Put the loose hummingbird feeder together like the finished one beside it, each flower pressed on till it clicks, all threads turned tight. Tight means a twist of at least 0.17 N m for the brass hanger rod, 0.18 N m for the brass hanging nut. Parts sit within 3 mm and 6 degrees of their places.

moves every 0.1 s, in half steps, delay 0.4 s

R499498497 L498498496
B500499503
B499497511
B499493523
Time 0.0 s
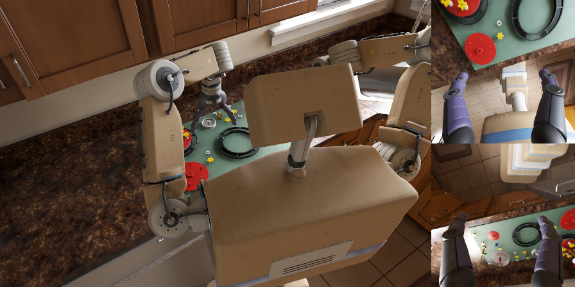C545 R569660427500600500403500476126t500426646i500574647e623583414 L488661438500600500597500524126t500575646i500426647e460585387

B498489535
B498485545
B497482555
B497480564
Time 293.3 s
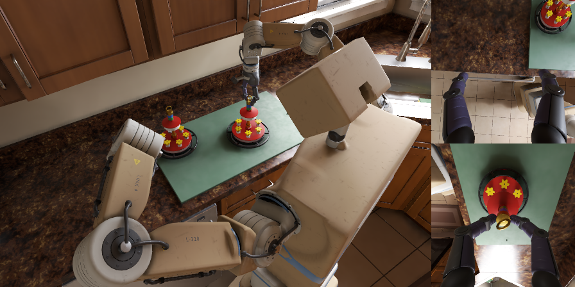C545 R524675493500600500450500587023t500480646i500519646e575601475 L430654376472588538581500559126t500575646i500426647e456597296

R504498500500378500500
R503498499500378500500e493496492
R504498498500378500500e492504498
R504498500500380500500
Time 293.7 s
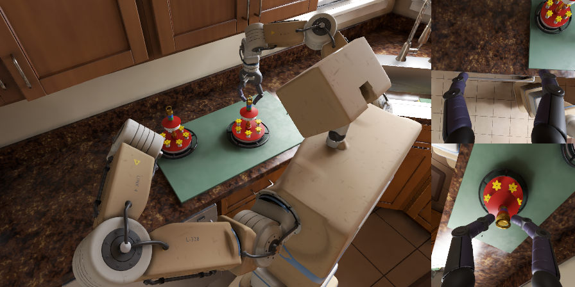C545 R524675493500600500405500530029t500477646i500523646e576596472 L430654375472588538581500559126t500575646i500426647e456597296

R504498500500380500500e494504499
R503498499498378499500
R503498499497376501500e493506500
R504498500499376502500e496504502
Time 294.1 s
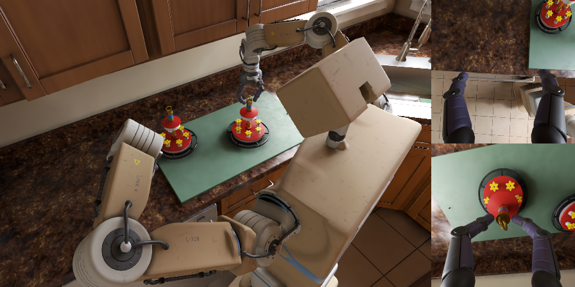C545 R524675493500600500415500448031t500476646i500524646e576595471 L430654376472588538581500559126t500575646i500426647e456598296

R505498499499376502500e498506503
R505498499500376500500e493506500
R504498498500376500500
R503498499502376501500e494502499
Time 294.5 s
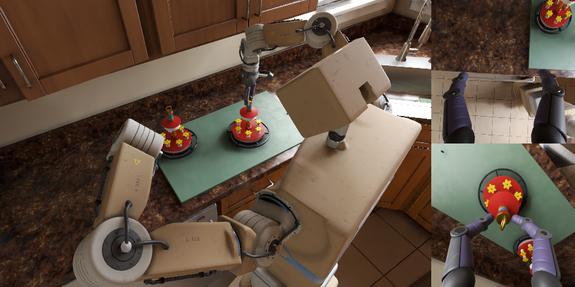C545 R524675493500600499483499401031t500476646i500524646e576595471 L430654376472588538581500559126t500575646i500426647e456597296

R503498499500378500500
R504498500499378502500e496506502
R504498500499378502500e496506502
R504498500499376502500e496506502
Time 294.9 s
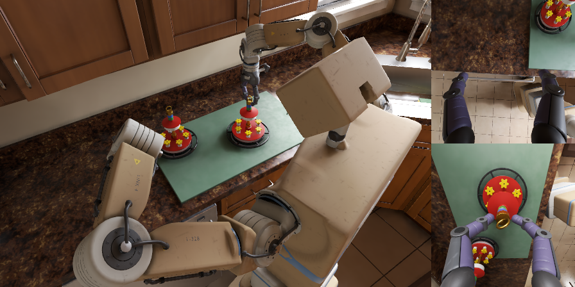C545 R524675493500600500564500423031t500476646i500524646e576595471 L430654376472588538581500559126t500575646i500426647e456597296

R503498499500376500500e493502496
R504498498500376500500e494502499
R504498498500378500500e496504500
R504498500500378500500
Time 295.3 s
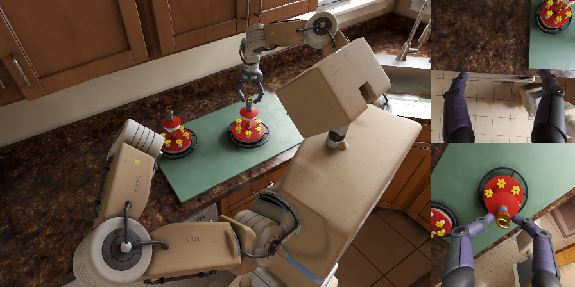C545 R524675493500600499600500498031t500476646i500524646e576595471 L430654376472588538581500559126t500575646i500426647e456598296

R504498500499378502500e495500497
R504498500499386502500
R503500499499426502500
R503498499500470500500
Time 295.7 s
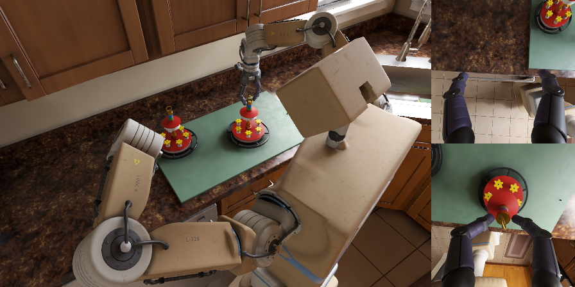C545 R524675493500600500566500575031t500476646i500524646e575594471 L430654376472588538581500559126t500575646i500426647e456598296

hold
hold
Rt500504500i500496500
R505498499500502500500
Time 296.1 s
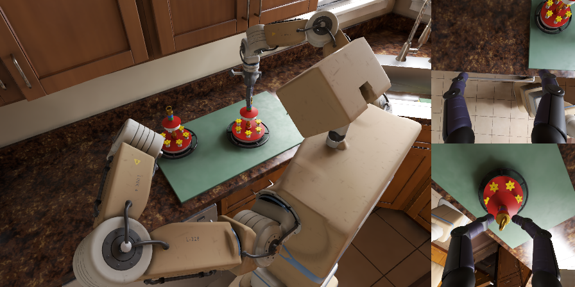C545 R524675493500600500519500598031t500476646i500524646e576594470 L430654376472588538581500559126t500575646i500426647e456598296

R505496499500504500500t500504500
R505496499500508500500t500504500i500496500
R503498499500510500500t500504500i500496500
R503500499500516500500t500501500i500499500
R504500500500524500500t500503499i500494498
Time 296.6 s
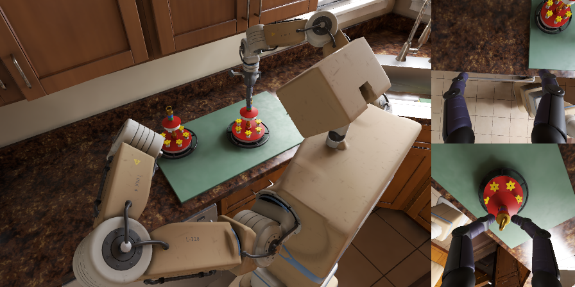C545 R524675493500600500519500598025t500479646i500521646e576593470 L430654376472588538581500559126t500575646i500426647e456597296

R504500500502538501500t500506497i500489496
R504502500502554501500t500508497i500488496
R504502498500580500500t500509497i500488496
R504502498500602500500
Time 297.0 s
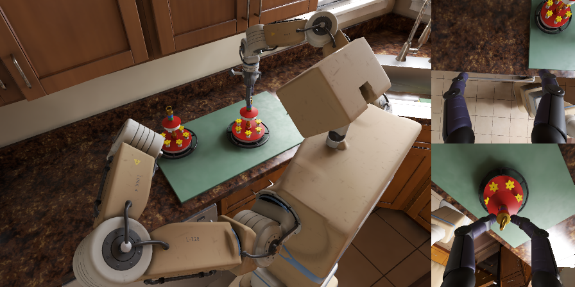C545 R524675493501600500528500596023t500480646i500520647e576594470 L430654376472588538581500559126t500575646i500426647e456597296

R504502500500612500500
R504502500500614500500
R505502499500616500500
R505502499500618500500
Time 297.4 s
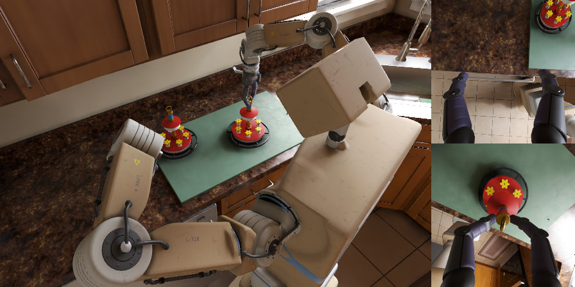C545 R524675493500600500560500580020t500481645i500518646e576596472 L430654376472588538581500559126t500575646i500426647e456597296

R504502500500618500500
R504502500500616500500
R505502499501618498500
R505500499501618498500
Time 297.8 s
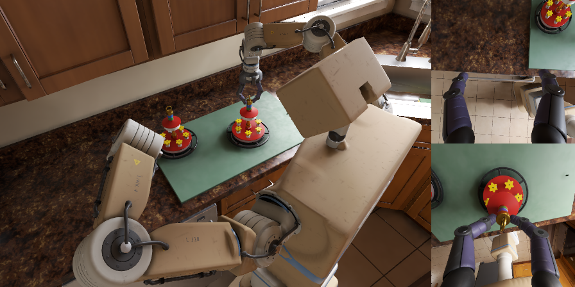C545 R524675493500600500599500514019t500482645i500518646e575600475 L430654375472588538581500559126t500575646i500426647e456598296

R505500499500616500500
R505502499500616500500
R505502499500616500500
R505502499500618500500
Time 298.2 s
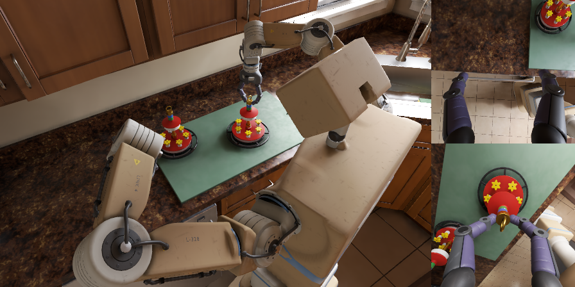C545 R524675493500600500578500437019t500481645i500517646e575602476 L430654376472588538581500559126t500575646i500426647e456597296

R505502499500616500500
R505502499500614500500
R505502499500616500500
R505500499500618500500
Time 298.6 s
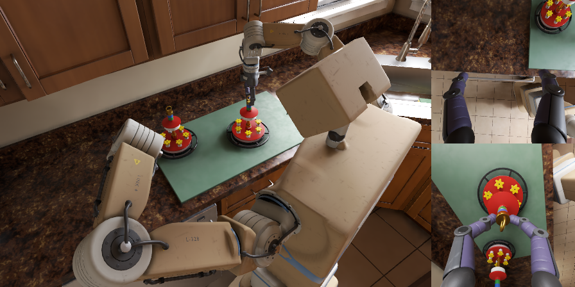C545 R524675493500600500508500400019t500481645i500517646e575602476 L430654376472588538581500559126t500575646i500426647e456597296

R505502499498616499500
R505502499498618499500
R505502499500616500500
R505500499500616500500
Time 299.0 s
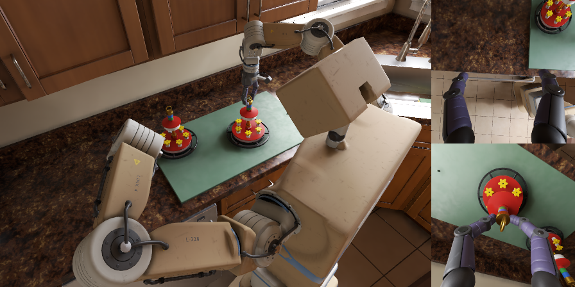C545 R524676493500600500432500426019t500481645i500517646e575602476 L430654376472588538581500559126t500575646i500426647e456597296

R505500499500616500500
R504502498500618500500
R504502498500616500500
R504500498500610500500
